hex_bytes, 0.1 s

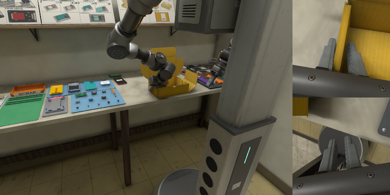R 413 409 1043, -44 89 -9, 62 37 69, 14. L 40 434 1017, -39 75 53, 90 20 38, 22. Base. Camera 463, 0 44 90, 100 -1 0

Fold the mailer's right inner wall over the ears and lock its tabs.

8BA8288558248618D4E54800800800800800800D17800800800
